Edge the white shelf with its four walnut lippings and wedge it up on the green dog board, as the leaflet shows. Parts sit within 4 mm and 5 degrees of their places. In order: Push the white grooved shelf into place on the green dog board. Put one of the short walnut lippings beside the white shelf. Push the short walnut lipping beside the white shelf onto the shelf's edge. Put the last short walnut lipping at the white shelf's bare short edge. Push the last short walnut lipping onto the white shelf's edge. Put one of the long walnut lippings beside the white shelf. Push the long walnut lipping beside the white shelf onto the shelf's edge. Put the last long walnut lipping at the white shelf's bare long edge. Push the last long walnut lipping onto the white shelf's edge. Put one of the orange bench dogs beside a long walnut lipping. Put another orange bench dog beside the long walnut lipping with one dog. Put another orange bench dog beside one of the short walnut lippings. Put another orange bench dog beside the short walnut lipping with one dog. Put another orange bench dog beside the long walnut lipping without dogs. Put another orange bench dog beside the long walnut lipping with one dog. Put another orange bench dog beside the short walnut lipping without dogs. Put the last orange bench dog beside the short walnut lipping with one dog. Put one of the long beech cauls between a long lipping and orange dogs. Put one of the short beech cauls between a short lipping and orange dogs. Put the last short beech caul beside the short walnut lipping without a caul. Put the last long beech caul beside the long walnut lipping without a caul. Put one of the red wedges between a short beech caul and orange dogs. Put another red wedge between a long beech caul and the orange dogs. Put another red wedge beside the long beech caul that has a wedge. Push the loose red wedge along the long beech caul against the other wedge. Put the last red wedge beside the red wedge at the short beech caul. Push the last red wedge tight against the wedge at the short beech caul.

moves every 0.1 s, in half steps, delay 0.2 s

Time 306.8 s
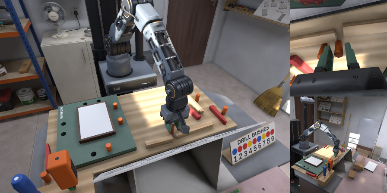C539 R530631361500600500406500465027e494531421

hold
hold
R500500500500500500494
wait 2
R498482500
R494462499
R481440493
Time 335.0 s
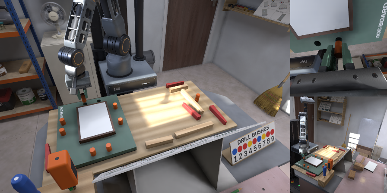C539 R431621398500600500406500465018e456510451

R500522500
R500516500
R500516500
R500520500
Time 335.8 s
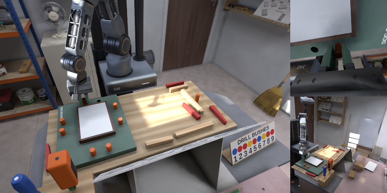C539 R431629398500600500406500465018e453512445

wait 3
R500500500
hold
hold
R500482500
R500464500
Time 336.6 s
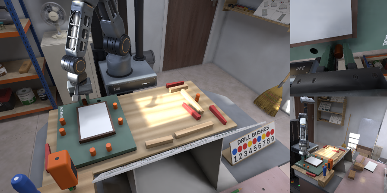C539 R431630398500600500406500465024e453512445

R502450500
R506448500
R529456501
R558468507
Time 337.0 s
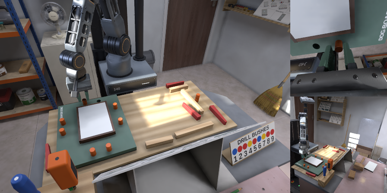C539 R431622398500600500406500465024e457509452

R591478509
R613484510500500500506
R625490513
R628494514
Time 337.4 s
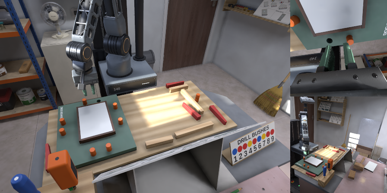C539 R445615399499600500406499465024e463508461

R628498514
R627500512
R629502513
R629502513
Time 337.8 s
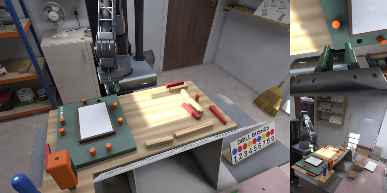C539 R471614402499600500406499465030e465507465

R631500513
R631500513
R631500513
R631502513
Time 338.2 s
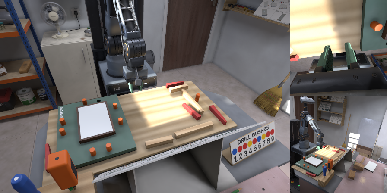C539 R495614404499600500406498465030e468508462

R629502513
R629502511
R631502511
R631504513
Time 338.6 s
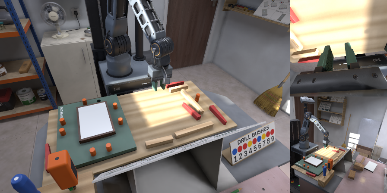C539 R525614407499600499406499465030e481511453

R631510513
R627516512
R615526511
R596534510
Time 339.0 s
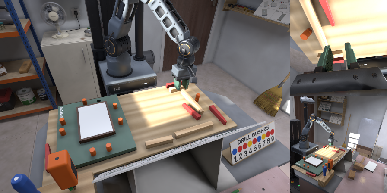C539 R549615409499600499406499465030e492515449

R563536506
R532534502
R511522499
hold
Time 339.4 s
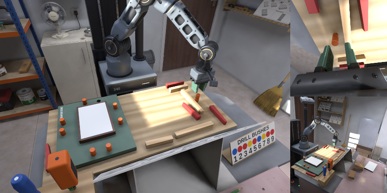C539 R569622412499600499406499465030e508524446

hold
hold
hold
hold
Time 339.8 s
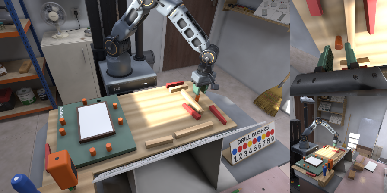C539 R570624412500600499406500465030e508525445

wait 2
R500516500
R500532500
R500534500
R500524500500500500483
R500512500
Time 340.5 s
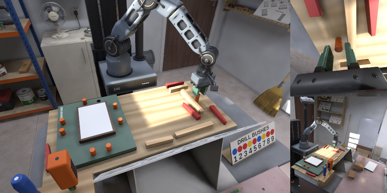C539 R570627412500600500406500465030e509526445

R500508500
hold
hold
hold
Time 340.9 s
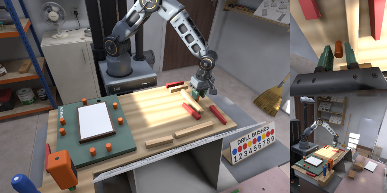C539 R570631412500600500406500465020e511527444

hold
R498480500500500500494
R494460500
R475438500
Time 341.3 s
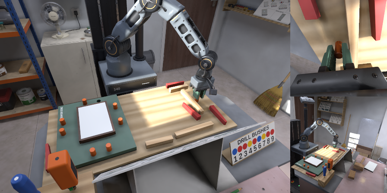C539 R570630412500600500406500465018e510527444

R449426497
R417430493
R393446491
R378466491
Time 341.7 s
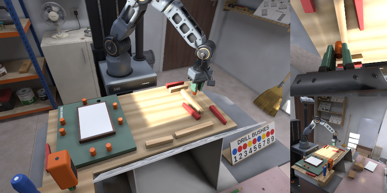C539 R560616411500600499406500465018e499518448

R374480490
R370492491
R368496491
R368500491
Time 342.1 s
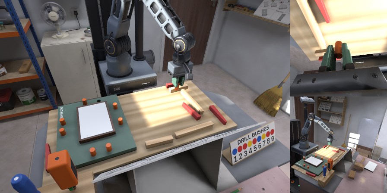C539 R534611409500600500406500465018e481510454

R369500489
R371500489
R370500491
R370502491
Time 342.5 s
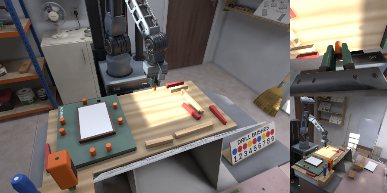C539 R507610407501600500406501465018e469508463

R368502491
R369502489
R368504491
R368510491
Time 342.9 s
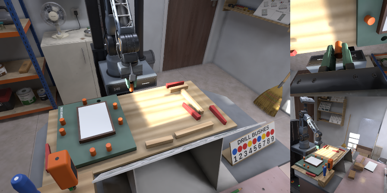C539 R480610405501600500406501465018e464507471

R372518490
R387532491
R407542493
R441542495
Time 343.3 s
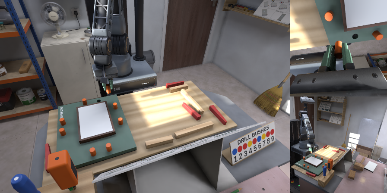C539 R454614404501600500406501465018e464507467

R472536497
R492522500
hold
hold
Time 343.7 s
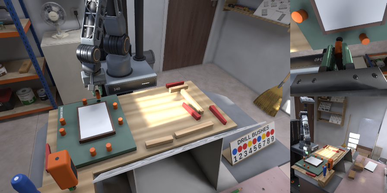C539 R446621403500600500406500465018e462508458

hold
R499510498
R499520498
R499520498
R500516500
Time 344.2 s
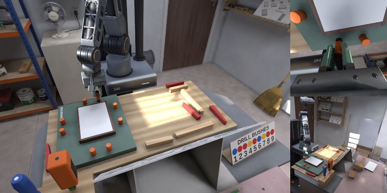C539 R446623403500600500406500465018e461508456

R500516502
R500520502
R500524500
R500518500500500500514
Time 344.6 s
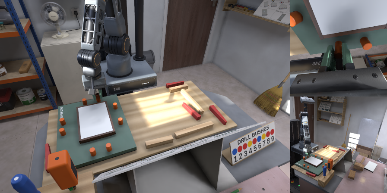C539 R446626403500600500406500465018e460509453

R502510500498500500506
hold
R500500500
hold
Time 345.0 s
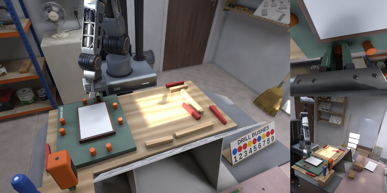C539 R446630403500600500406500465025e459510450

hold
R500482500
R502464500
R508452500
R521454499
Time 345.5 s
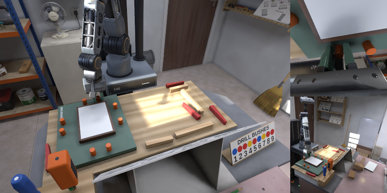C539 R446627403500600500406500465024e460509454

R548462500
R578472501500500500507
R603482502
R619488504
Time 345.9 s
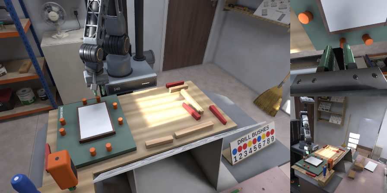C539 R451619403500600499406499465024e463508462

R627494506
R628498508
R628500508
R628500508
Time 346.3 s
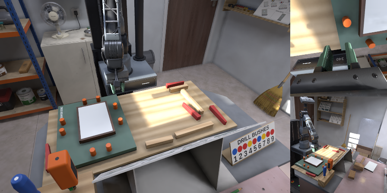C539 R478616404499600499406498465031e466507465

R630502507
R631502505
R629502504502500499500
R629502506
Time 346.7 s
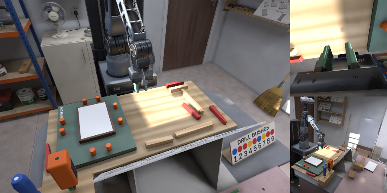C539 R501616405499600499406498465031e470508460

R629502506
R629504504
R629508504
R627514506
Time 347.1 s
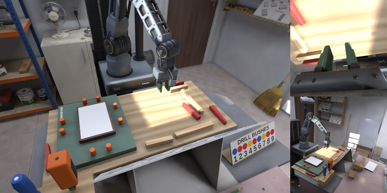C539 R531616407498600500406498465031e485512451

R614524505
R596532504
R562536501
R529532499
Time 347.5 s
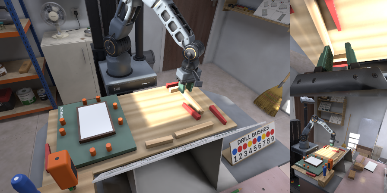C539 R556620408499600500406499465031e501520446

R508522500
hold
R500502500
hold
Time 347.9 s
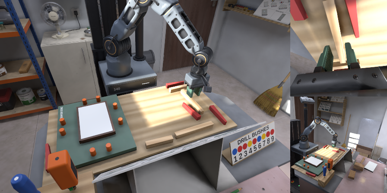C539 R562625408499600500406499465031e504523444

R500502498
R500510500
R500522500500500498500
R500530500
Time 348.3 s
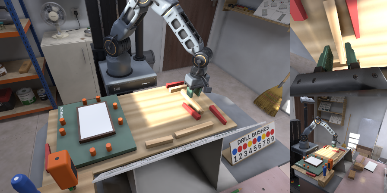C539 R562626408499600500406499465031e505523444

R500532500
R500526500
R500516500500500500483
hold
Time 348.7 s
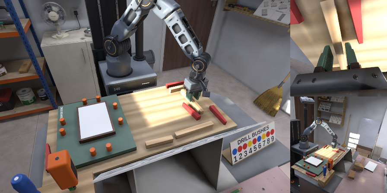C539 R562632408500600500406500465031e507525443

R500504500
hold
hold
hold
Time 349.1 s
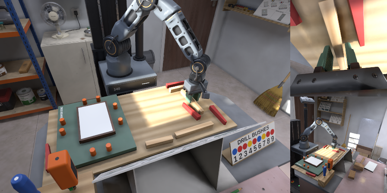C539 R562633408500600500406500465028e508526442

hold
hold
R500500500500500500494
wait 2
R498480500
R494458499
R479432495
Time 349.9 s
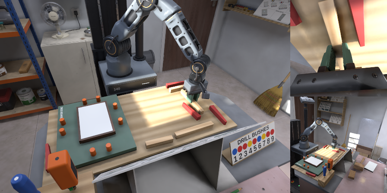C539 R562632408500600500406500465019e507525442

R458420487
R428424475
R401440466
R384462460
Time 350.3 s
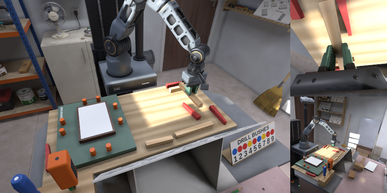C539 R553617405501600500406500465019e496518446

R377480458
R375494457
R373500457
R373502457
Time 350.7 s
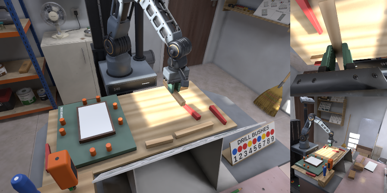C539 R532612398501600500406501465019e485513449

R373500457
R373500457
R373502457
R373506457
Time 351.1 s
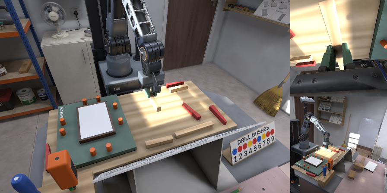C539 R502612388501600500406501465019e473510450

R375510457
R386518460
R403528467
R436534477
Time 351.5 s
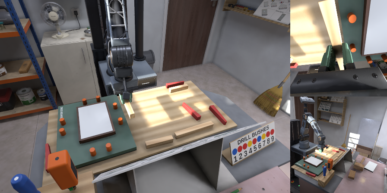C539 R477614380501600501406501465019e468511446

R466534489
R487522495
hold
hold
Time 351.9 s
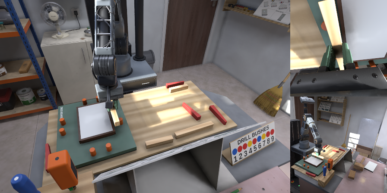C539 R468620377500600501406500465019e466512441

hold
R500504500
R500508502500500502500
R501512502
R503514503
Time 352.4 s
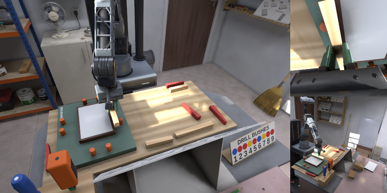C539 R467621377500600500406500465019e466513440

R502520500
R502524500
R500526500
R500522500
